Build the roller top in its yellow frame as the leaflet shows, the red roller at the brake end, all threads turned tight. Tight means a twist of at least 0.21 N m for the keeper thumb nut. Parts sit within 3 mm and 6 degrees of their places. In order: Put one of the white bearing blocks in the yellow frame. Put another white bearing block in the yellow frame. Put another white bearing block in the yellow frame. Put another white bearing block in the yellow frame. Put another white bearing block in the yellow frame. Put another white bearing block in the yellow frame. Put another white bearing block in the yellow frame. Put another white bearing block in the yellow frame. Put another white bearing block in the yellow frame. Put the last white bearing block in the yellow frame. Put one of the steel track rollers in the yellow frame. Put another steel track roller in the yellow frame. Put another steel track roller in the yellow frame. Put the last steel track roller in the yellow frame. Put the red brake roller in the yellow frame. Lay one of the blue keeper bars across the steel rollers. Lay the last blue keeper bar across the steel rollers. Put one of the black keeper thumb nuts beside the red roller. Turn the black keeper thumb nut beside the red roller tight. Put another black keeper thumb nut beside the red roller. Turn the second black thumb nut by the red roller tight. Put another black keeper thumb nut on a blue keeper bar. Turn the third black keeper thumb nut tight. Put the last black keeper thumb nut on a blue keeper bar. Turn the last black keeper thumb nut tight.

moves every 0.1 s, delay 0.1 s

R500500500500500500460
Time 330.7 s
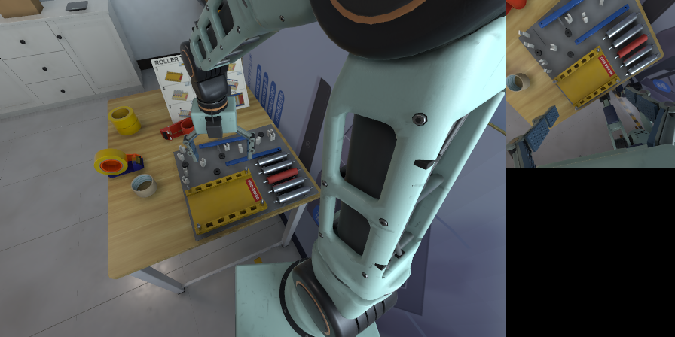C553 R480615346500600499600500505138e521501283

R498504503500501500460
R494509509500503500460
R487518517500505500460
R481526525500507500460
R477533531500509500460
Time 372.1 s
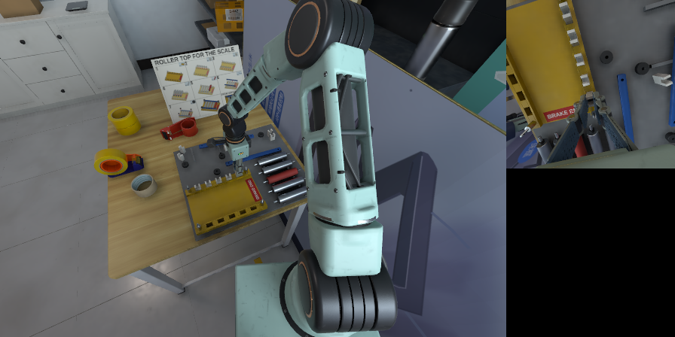C553 R487668374500600500462500592013e527532332

R500504500
R500504500
R500505500
R500504500
hold
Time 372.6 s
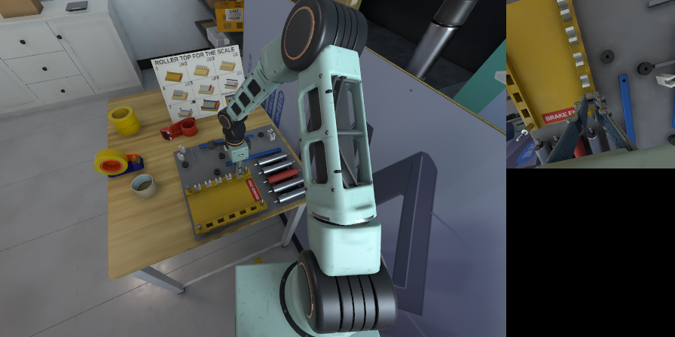C553 R487670374501600500462500592013e526534333

hold
R500502500500500500512
hold
hold
hold
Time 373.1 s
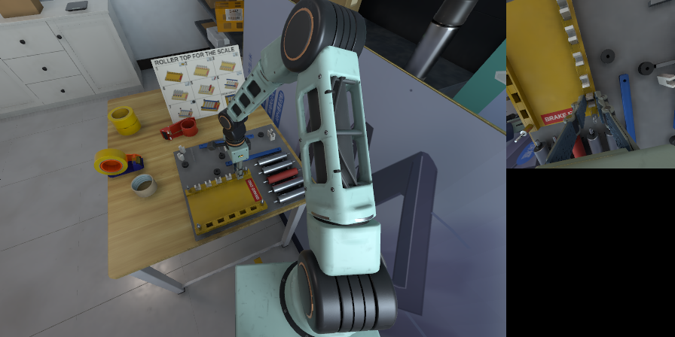C553 R487671374501600500462500592025e526534333

R499494500
R500486500
R502477503500503500512
R505470508500507500500
R513473519499515500500
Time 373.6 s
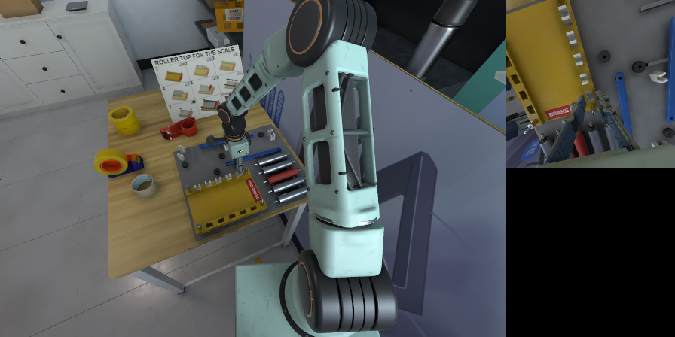C553 R488661375501600500466500594033e528529329

R523485533499527500500
R529496544500535500500
R532500548500538500500
R533500548500539500500
R533501549500540500500
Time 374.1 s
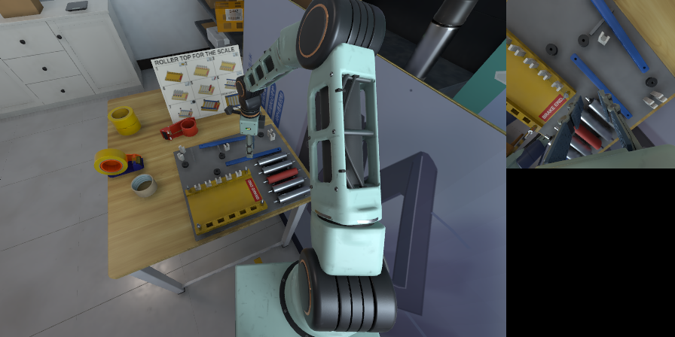C553 R503657398500600499529501596037e532535334

R532501549500540500500
R533501549501540499500
R532501546501538499500
R528501542501534500500
R523505534501527500500
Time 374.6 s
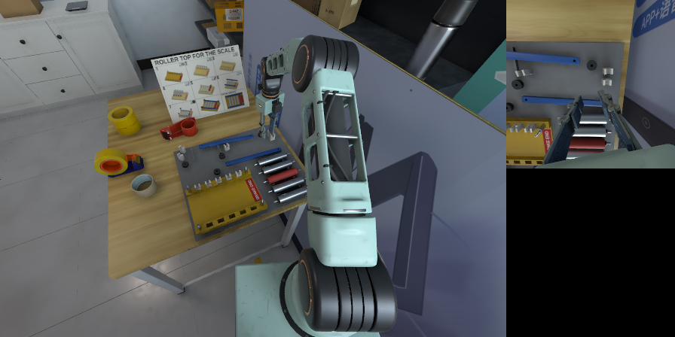C553 R519657421500600498582501557037e532549342

R514512522501517500500
R507515512501509499500
R503513505
R501509501
R500504500501500500500
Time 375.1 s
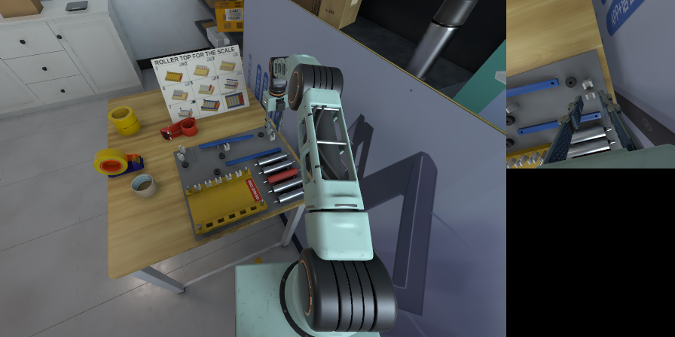C553 R525664429500600499593501536037e533563348

hold
hold
hold
R500509500501499500500
R499518499501497500500
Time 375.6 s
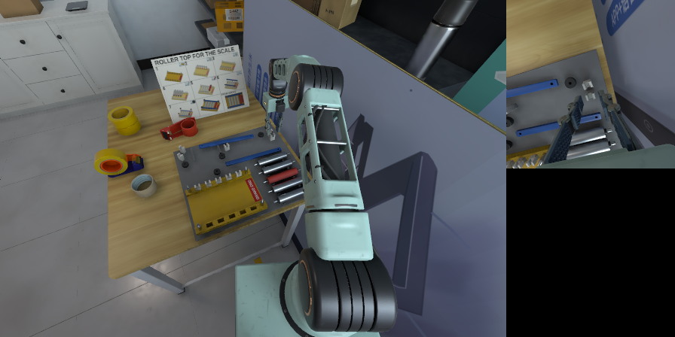C553 R525665429500600500593500536037e533563348

R499519499
R500514500500500500476
R500508500
hold
hold
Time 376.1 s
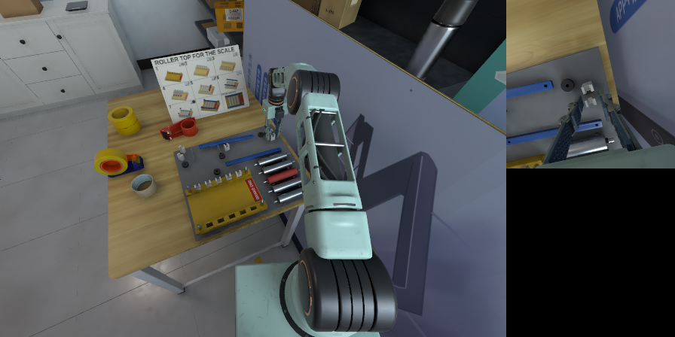C553 R524672429500600500593500538037e533567349

hold
hold
hold
hold
hold
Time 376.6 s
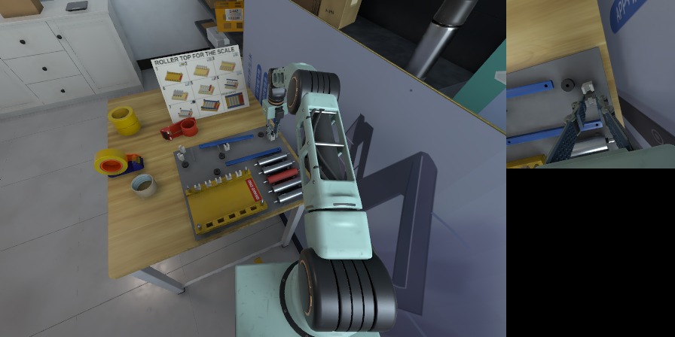C553 R524672429500600500593500538021e533567349

hold
R500499500500500500490
R500490500
R500479499
R497471491
R494470480
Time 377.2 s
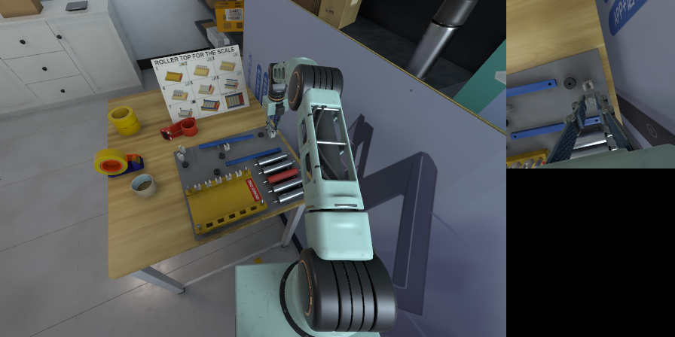C553 R524664427500600500593500538021e533560347

R488479464
R483492449e498452477
R480498442e496455474
R481499440e493462474
R480500439498499500500e492467474
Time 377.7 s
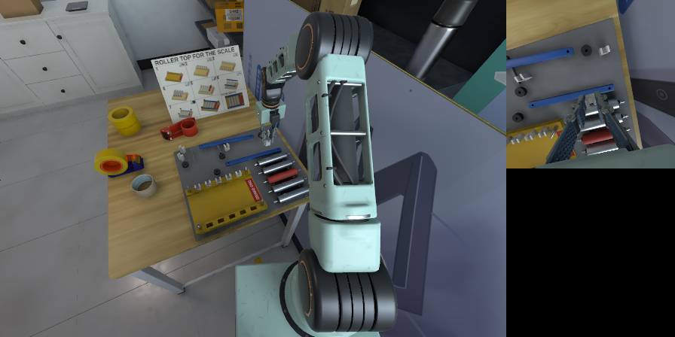C553 R515659401500600501593499538021e530534333

R480500440
R480500440
R480500440
R481499441
R481499441
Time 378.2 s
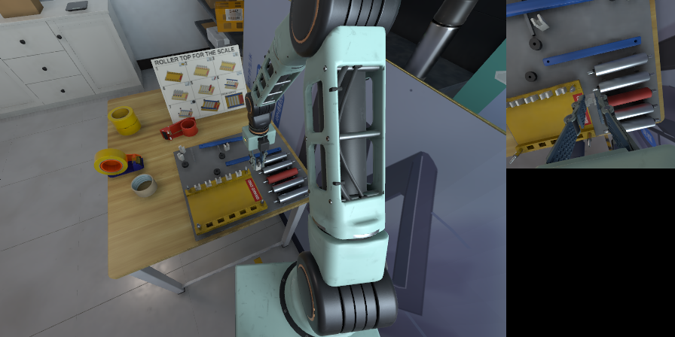C553 R504658368500600501592499538021e524519318

R481500441
R481500441
R482500444
R483502450
R488509465
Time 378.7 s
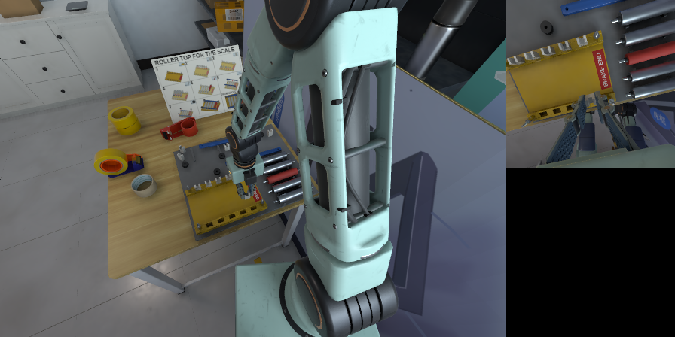C553 R494659338501600501592499538021e516511304

R493515479
R497516491
R499514497
R500508499
hold
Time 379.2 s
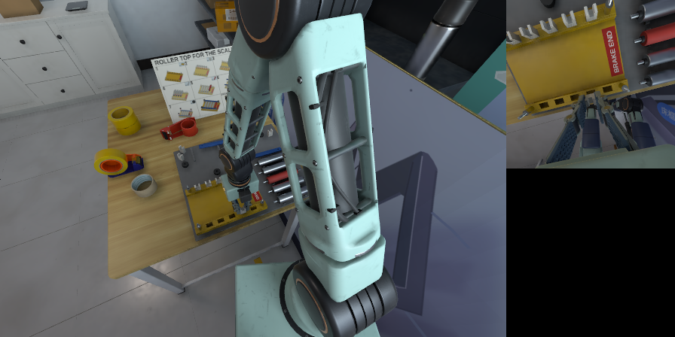C553 R492666332500600500592500538021e511514307

hold
hold
hold
R500501502
R500502503
R500504503
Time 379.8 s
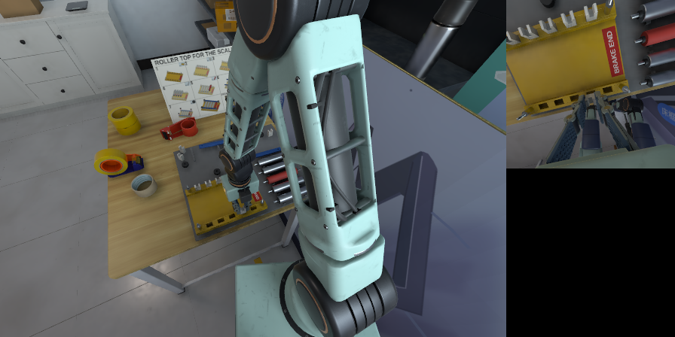C553 R492666333500600500592500538021e511514308

R500504502
R500504500
R500505500
R500505500
R500504500
